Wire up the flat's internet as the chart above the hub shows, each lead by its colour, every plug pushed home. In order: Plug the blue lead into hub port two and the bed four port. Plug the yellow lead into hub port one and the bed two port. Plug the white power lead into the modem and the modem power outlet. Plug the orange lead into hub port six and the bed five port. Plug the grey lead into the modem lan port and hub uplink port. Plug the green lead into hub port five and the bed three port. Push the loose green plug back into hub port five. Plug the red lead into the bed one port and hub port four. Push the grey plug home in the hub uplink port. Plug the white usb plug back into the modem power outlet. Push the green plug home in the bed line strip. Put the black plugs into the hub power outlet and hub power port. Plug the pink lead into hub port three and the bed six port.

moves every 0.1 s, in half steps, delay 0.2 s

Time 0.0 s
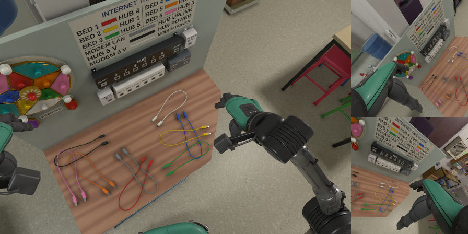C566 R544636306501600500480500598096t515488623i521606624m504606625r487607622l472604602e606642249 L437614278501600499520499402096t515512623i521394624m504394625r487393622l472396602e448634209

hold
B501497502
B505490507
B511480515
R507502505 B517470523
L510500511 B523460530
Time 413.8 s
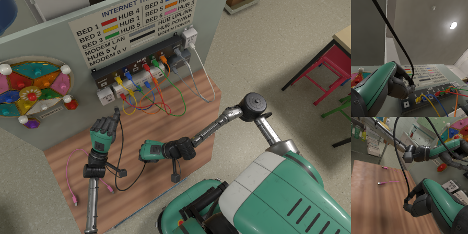C566 R488728306479597506403478505002t516533624i516555626m507545562r489543556l478542551e592693350 L463694334527498596496600503000t515464624i516442625m506455562r490457556l478458550e460712211

R446430569551478504500t501514495i502486494 L478598556492480499500
R442434573553478504500t502516494i503484493 L480584554491482497500t502483494i503518493
R439434578555478504500t502518494i504482493e481454479 L479554548494488499500t502479492i503520492
R439436580555480504500t502520493i504481492 L478528542496492501500t503477490i503523490
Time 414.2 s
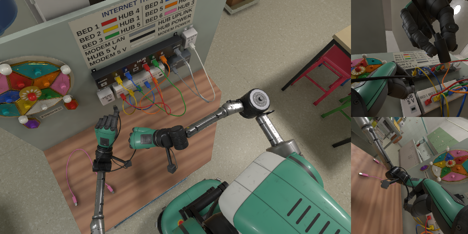C566 R477713321473589537404479480001t516534624i516555626m507545562r489543556l478542551e588683346 L458716346514503599497600498000t515464624i517442625m506455562r490457556l478458550e462721221

R443434579554482506500i500480491 L485508524498496500500t503474489i503525488
R447438577554484506500t506518493i497480490 L495504509t504482493i499518492
R454442572551486504500i504481491 Lt506488496i500513495
R461450561545488503500
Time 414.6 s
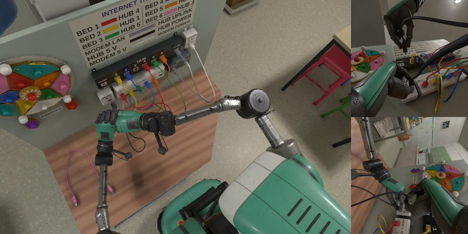C566 R464699339464568564409489461000t512535624i516555626m507545562r489543556l478542551e583676342 L454722353509505599498600495000t512463624i518443625m506455562r490457556l478458550e463723227

R468464553531494503500e481488483 Li502512496
R473482547516498502500e481498485
R482494527506498501500e486500490 L502498500
R493498509
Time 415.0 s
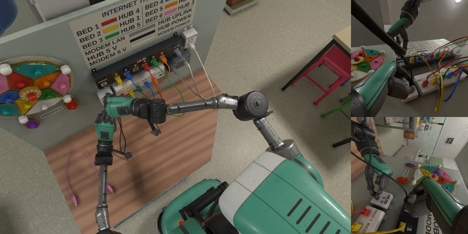C566 R456689352459549577412500453000t516535624i516554625m507545562r489543556l478542551e579674338 L454722353509505599498600495000t515464624i517442626m506455562r490457556l478458550e463723227

Rt502513496i502488496
Rt501508498i501493498
hold
Ri501491497
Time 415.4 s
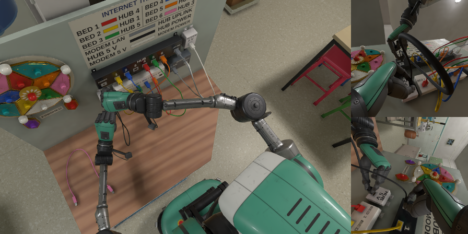C566 R455689354458547578412500453000t517535624i516555626m507545562r489543556l478542551e578674337 L454722353509505599498600495000t516464624i516442626m506455562r490457556l478458550e463723227

hold
hold
hold
hold
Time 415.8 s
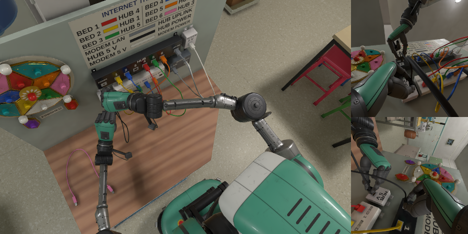C566 R455689354458547578412500453001t517534624i516555626m507545562r489543556l478542551e578674337 L454722353509505599498600495000t516464624i516442626m506455562r490457556l478458550e463723227

hold
L500500500t501487496i502514495
L498502502503496506500
L497504507506492511500
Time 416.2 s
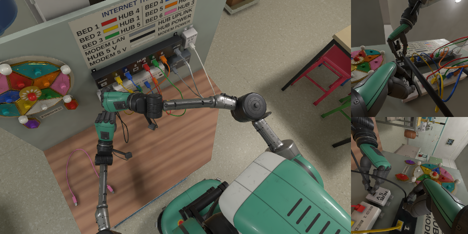C566 R455689354458547578412500453001t517534624i516555626m507545562r489543556l478542551e578674337 L454722353509505599498600495000t516464624i516442626m506455562r490457556l478458550e463723227

L495504509506490511500
Rt500509497 L493502509503492508500
L493500509
L495498509
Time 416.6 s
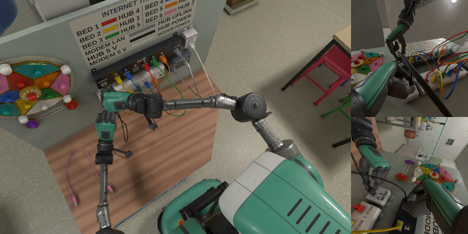C566 R455689354458547578412500453001t517534624i516555626m507545562r489543556l478542551e578674337 L453723355504503600492600498000t515464624i516442626m506455562r490457556l478458550e464725229

L495498507
Lt501486495i502515494
L497500505t501483494i503518493
Lt501480492i503521491
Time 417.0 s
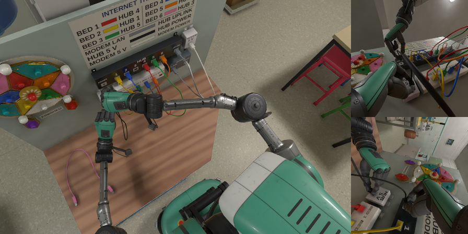C566 R455689354458547578412500453001t516534624i516555626m507545562r489543556l478542551e578674337 L452723356503502600491600498000t516464624i516442626m506455562r490457556l478458550e464725231

Lt501477491i503523490
L500500500t502475489i504526487
Lt502472487i505528485
hold
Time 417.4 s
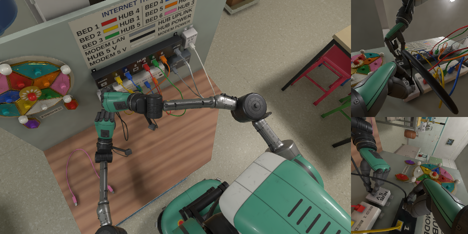C566 R455689354458547578412500453001t516534624i516555626m507545562r489543556l478542551e578674337 L452723356503502600491600498000t517463624i518442626m506455562r490457556l478458550e464725231

Li505528486
Rt499509497 L498500502t502473488
hold
hold
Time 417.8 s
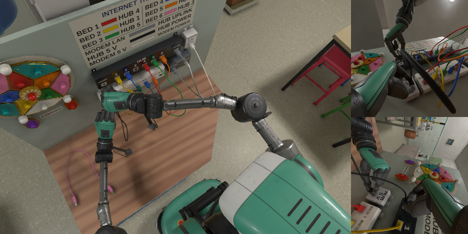C566 R455689354458547578412500453001t516534624i516555626m507545562r489543556l478542551e578674337 L452723356503502600491600498000t516463624i516442625m506455562r490457556l478458550e464725231

hold
L498500502499502506500
L498500500496504511500
L496500503
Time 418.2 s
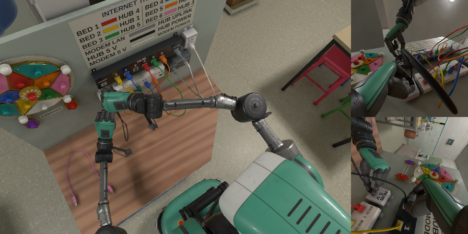C566 R455689354458547578412500453001t515535624i516555626m507545562r489543556l478542551e578674337 L452723356503502600491600498000t516463624i516442625m506455562r490457556l478458550e464725231

L497500505499502504500
L497500507
L495500507
L495500507
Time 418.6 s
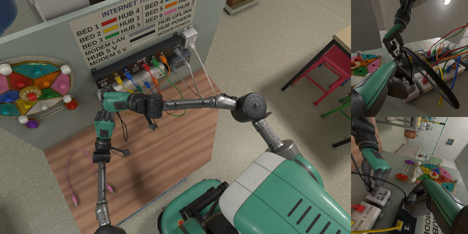C566 R455689354458547578412500453000t515535624i516555626m507545562r489543556l478542551e578674337 L452723356505504600486599497000t516463624i516442625m506455562r490457556l478458550e464724231

L495500509
hold
hold
Rt502508498 Lt500473488
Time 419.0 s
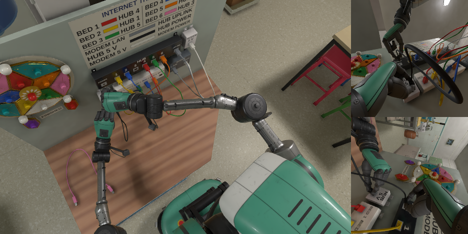C566 R455689354458547578412500453000t515535624i516555626m507545562r489543556l478542551e578674337 L452723356505504600485599497000t517463624i516442625m506455562r490457556l478458550e464724232

hold
hold
hold
L495502505499502504500
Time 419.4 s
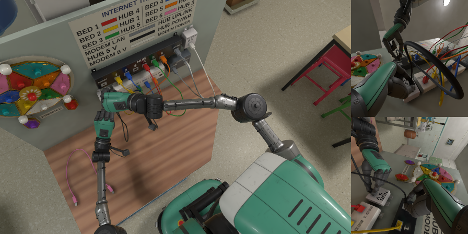C566 R455689354458547578412500453001t515534624i516555626m507545562r489543556l478542551e578674337 L452723356505504600485599497000t517463624i516442625m506455562r490457556l478458550e464724232

L496502503497504509500
L497500505494504513500
L495500507494500513500
L493502509502500498500
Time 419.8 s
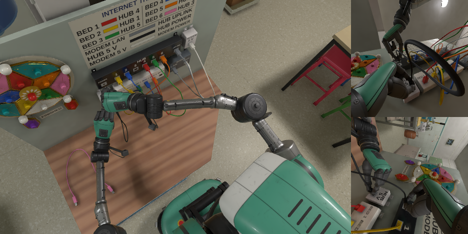C566 R455689354458547578412500453001t515534624i516555626m507545562r489543556l478542551e578674337 L452723356507505600482598496000t517463624i516442625m506455562r490457556l478458550e463722232

L493504509511500480500t498473488
L494504511506500487500
L494502511497498505500
hold
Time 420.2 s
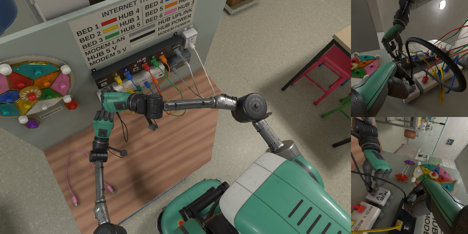C566 R455689354458547578412500453001t515534624i516555626m507545562r489543556l478542551e578674337 L451723356508502600486599499000t517463624i516442625m506455562r490457556l478458550e464724234

L493500507
hold
hold
hold
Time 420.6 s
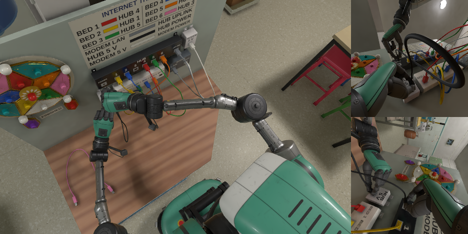C566 R455688354458547578412500453001t515534624i516555626m507545562r489543556l478542551e578674337 L451723356508504600482598497000t517463624i516442625m506455562r490457556l478458550e464723233

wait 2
L495500507497500505500t500462479i508538476m500500501l500501501
L493500509495500507500t500460477i508540473
L492502511i509541473
L490502514
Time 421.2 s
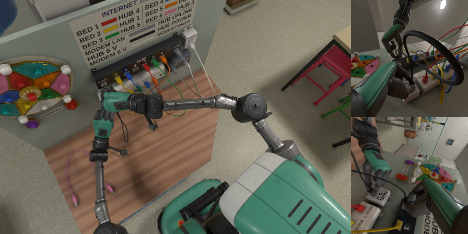C566 R455689354458547578412500453001t515534624i516555626m507545562r489543556l478542551e578674337 L451723356508505600480598496000t517463624i516443625m506455563r490457556l478458551e464723233

L488502516498498500500
L487504518
L487504518t504460476i509540474
L488504516
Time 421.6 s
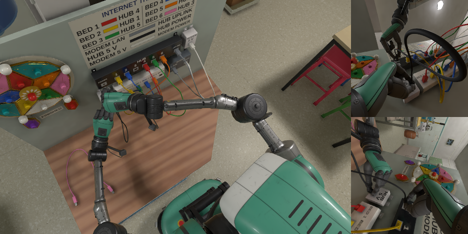C566 R455688353458547578412500453001t515534624i516555626m507545562r489543556l478542551e578674337 L451723357508506600479598496000t518462624i516442625m506455563r490457556l478459551e464722235

hold
hold
hold
hold
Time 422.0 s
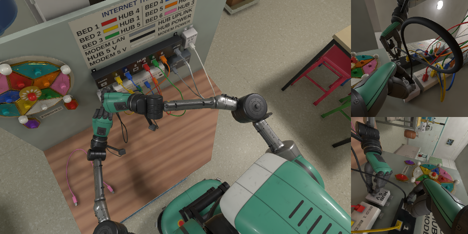C566 R455688353458547578412500453001t515534624i516555626m507545562r489543556l478542551e578674337 L450723358508506599479598496000t519461623i516442625m506455563r490457556l478459551e464722235

hold
hold
hold
hold
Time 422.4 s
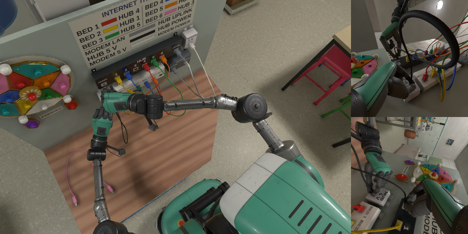C566 R455688353458547578412500453001t515534624i516555626m507545562r489543556l478542551e578674337 L450723358508506599479598496000t519461623i516441625m506455563r490457556l478459551e464722235

hold
hold
L493504509
L499504504t501469484i506533483
L499504504t500489496i502512496
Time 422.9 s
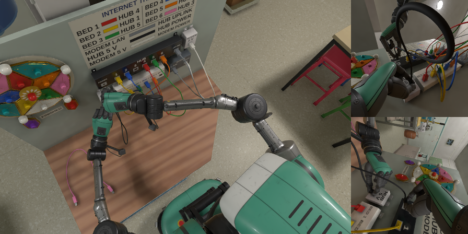C566 R455688353458547578412500453001t515534624i516555626m507545562r489543556l478542551e578674337 L450723357508506599479598496000t519461623i516441625m506455563r490457556l478459551e464722235

Lt501500500i500499500
Lt501501500i500499500
L499502504t500501500i499499500
Lt500502500i500499500
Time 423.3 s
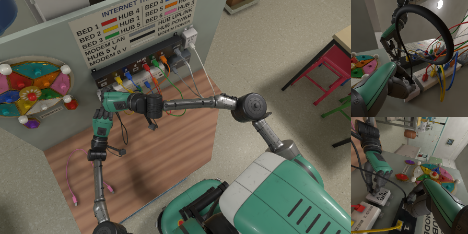C566 R455689354458547578412500453001t515534624i516555626m507545562r489543556l478542551e578674337 L450723357507506600479598495001t519463624i516439625m506455563r490457556l478459551e464723234

Lt499507500i500496500m500500502r500501501l500501501
Lt497507500i499495499m500501505r500500503l500500503
Lm500501504r500501504l500501504
Lt497503501i499499500m500501507r500502507l502503504
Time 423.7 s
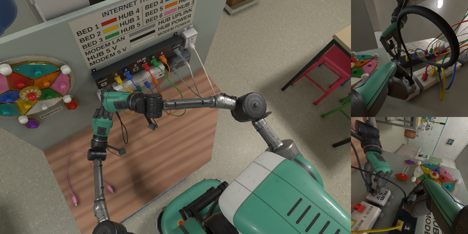C566 R455689354458547578412500453001t515534624i516555626m507545562r489543556l478542551e578674337 L450723358507507600479598495006t519467624i516436626m506455564r490458557l478459552e464722234

L500500498i500502501l501502504
L500498486m500500505r500501504l501501504
L497498468t499500500i500502500r500500502
L494496448m500500502r500500502
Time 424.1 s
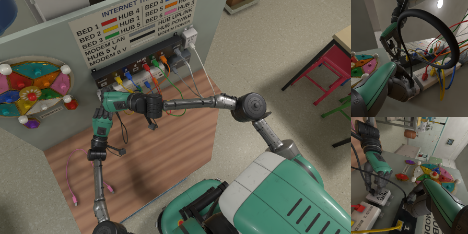C566 R455689354458547578412500453001t515534624i516555626m507545562r489543556l478542551e578674337 L450724358507507600479598495011t516471625i515434626m507457571r490460564l479461557e463722233

L490496435
L489496425
L486496419e492472432
L485496417
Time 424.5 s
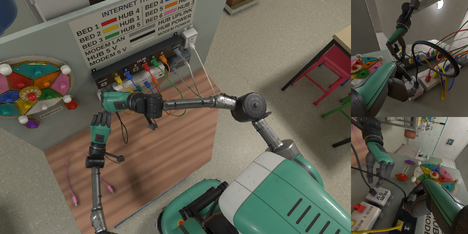C566 R455689354458547578412500453001t516534624i516555626m507545562r489543556l478542551e578674337 L448723346507507600479598495010t515471624i515435626m507457574r490460566l479461559e462720221

L486494419
L495492424504502501500
L503488429509504503500t500502500i500497500
L512482431515508506500t500504500i500496500
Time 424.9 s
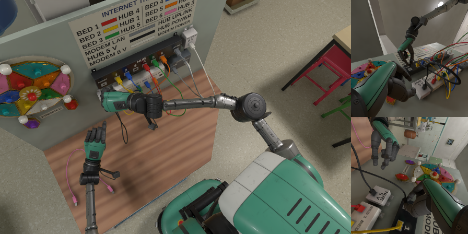C566 R455689354458547578412500453001t516534624i516555626m507545562r489543556l478542551e578674337 L446722329507507600479598495010t515471624i515435626m507457574r490460566l479461559e461714207

L516470435522510509500t500504500i500496500
L517460439526512514500
L515452441531512518500
L510446446529512520500
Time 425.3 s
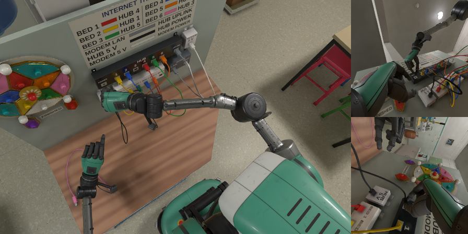C566 R455689354458547578412500453001t516534624i516555626m507545562r489543556l478542551e578674337 L448717315512496599474596507016t515475624i515431626m507457574r490460566l479461559e463710200

L505442455528510522500
L500444472521506521500
L496456486515504518500
L495474497510502511500
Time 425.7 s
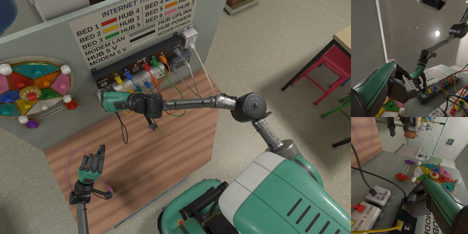C566 R455689354458547578412500453001t516534624i516555626m507545562r489543556l478542551e578674337 L450705304521479595462588528017t515476624i515431626m507457574r490460566l479461559e463707198

hold
hold
hold
hold
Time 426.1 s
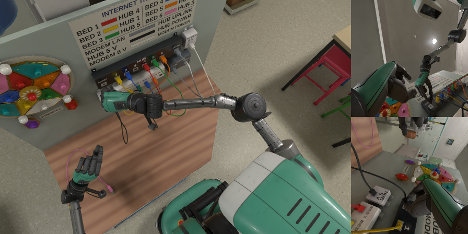C566 R455689354458547578412500453001t516534624i516555626m507545562r489543556l478542551e578674337 L450700303523475594456584533017t515476624i515431626m507457574r490460566l479461559e462708199

hold
hold
L502498498
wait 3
R499496504493494495500 L500500500
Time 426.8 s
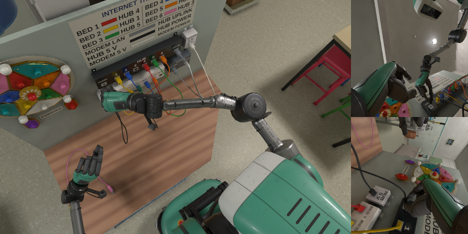C566 R455689354458547578412500453001t516534624i516555626m507545562r489543556l478542551e578674337 L450700303523475594457584533017t515476624i515431626m507457574r490460566l479461559e462707199

R498492510486490490500
R498490512482488489500t500508497
R498492510484488490500
R499496506489490494500
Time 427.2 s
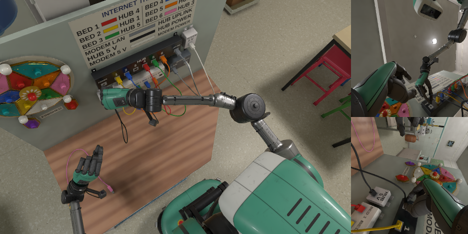C566 R454688355457556571415501448001t515534624i516555626m507545562r489543556l478542551e577675336 L450700303523475594457584533017t515476624i515431626m507457574r490460566l479461559e462707199

R500498502
hold
hold
R500498500
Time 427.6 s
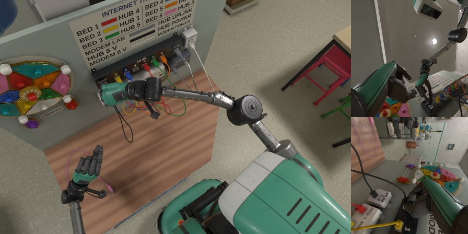C566 R454688356456560566417501444000t515534623i516555626m507545562r489543556l478542551e575676335 L450700303523475594457584533017t515476624i515431626m507457574r490460566l479461559e462708199

hold
hold
hold
hold
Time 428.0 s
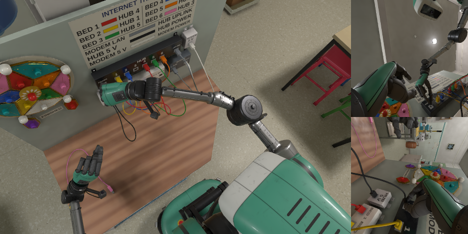C566 R454688356456560566417501444000t515534623i516555626m507545562r489543556l478542551e575676335 L450700303523475594457584533017t515476624i515431626m507457574r490460566l479461559e462708199

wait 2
R498500502498500498500
R497500507495500497500e492492489
R495500507e490488487
R495498507e495492491
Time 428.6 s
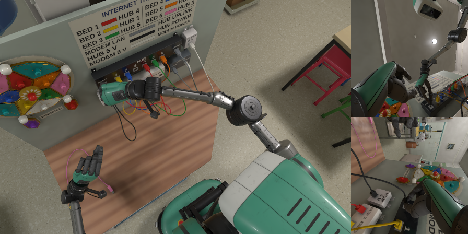C566 R453688357456562565417501444000t515534623i516555626m507545562r489543556l478542551e574675334 L450700303523475594457584533017t515476624i515431626m507457574r490460566l479461559e462708199

R495498509
R496500511
Rt501509498i502490497
Rt501508498i502490496
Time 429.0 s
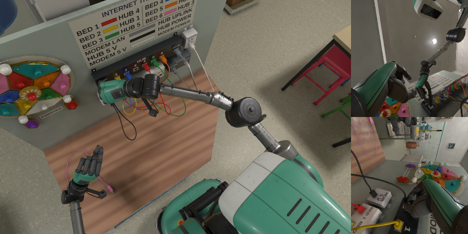C566 R452688358456562565417501444000t515537623i517552625m507545562r489543556l478542551e573675332 L450700303523475594456584533017t515476624i515431626m507457574r490460566l479461559e462708199

Rt501508498i502490496
Rt499497502i499502501m499498512r501498510l501497509
Rt499500501i499502501
Rt500501501
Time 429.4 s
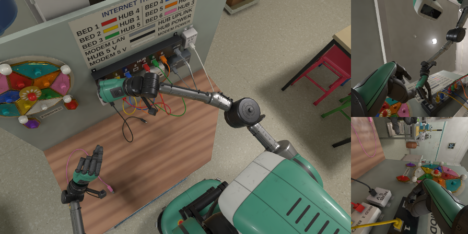C566 R452688359457562565417501444000t515538623i517550624m507544564r490542558l478541552e573675332 L450700303523475594457584533017t515476624i515431626m507457574r490460566l479461559e462708199

Rt500504500r500500503
Rt500504500i500499500
Rt500504500
Rt501505498i501495498
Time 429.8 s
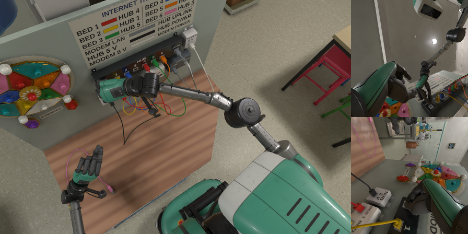C566 R452688359457562565417501444000t515539624i516552626m506543574r490541566l479539560e573675332 L450700303523475594457584533017t515476624i515431626m507457574r490460566l479461559e462708199

Rt501509497i502489496m500500497r500500497l500500497
Rt501504498i501494498l501500497
Rt501504499m501500497r500500497
Rm501500497r500500497l500501498
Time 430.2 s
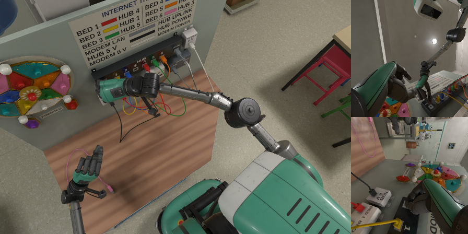C566 R452688359457562565417501444000t515540624i517551625m506543572r490541564l479539557e573675332 L450700303523475594457584533017t515476624i515431626m507457574r490460566l479461559e462708199

Ri501496499m500500497
Rm500501498r499501498
Rt501504499l500500499
hold
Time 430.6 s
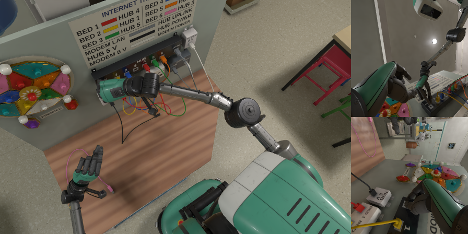C566 R452688359457562565417501444000t515540624i517551626m506543568r490541561l479540556e573675332 L450700303523475594457584533017t515476624i515431626m507457574r490460566l479461559e462708199

R501500496
R507510477501504494500t500500499i500501500m500500501r500500501l501500501
R514524457504512487500t500492500i499510501m500499504r500500502
R527548449504522483500t500487500i498519501m500500505l500500502e507492503 Le500500500
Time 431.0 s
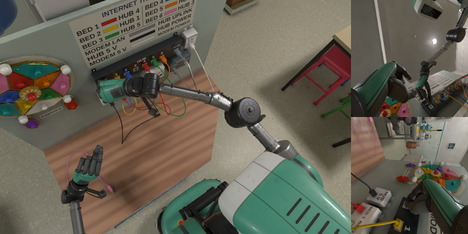C566 R453689357458563566417502445000t515539624i517551626m507544568r490541561l478540555e573674332 L450700303523475594457584533017t515476624i515431626m507457574r490460566l479461559e462708199

R540572454501530482500t500487500i498515500m500500505r500500502e509496507
R552588470500538484500t500492500r500500502l500500502e512502512
R560592483498542488500r500500502e508518515
R564592482497546492500r500500502l500500502e503534518
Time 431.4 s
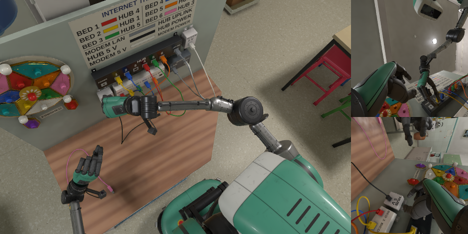C566 R461702348480565573408513463014t515526624i515567626m507544574r490541563l478540557e575673334 L450700303523475594457584533017t515476624i515431626m507457574r490460566l479461559e462708199

R563586472497550496500e493540509
R562594468501550496500r500499501e484560504
R557596473506548497500t500501500r500499501l501499501e482576501
R551600488508546499500e477584493
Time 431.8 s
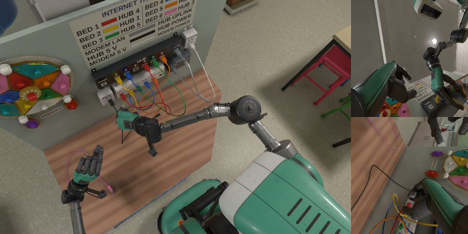C566 R475722344508566575401517495015t515525624i515568626m507544575r490541565l478540559e575682337 L450700303523475594457584533017t515476624i515431626m507457574r490460566l479461559e462708199

R545606501508546501500e480588489
R541606514506546501500e483592484
R538606525505546503500e489584481
R533598533503546506500e495580479
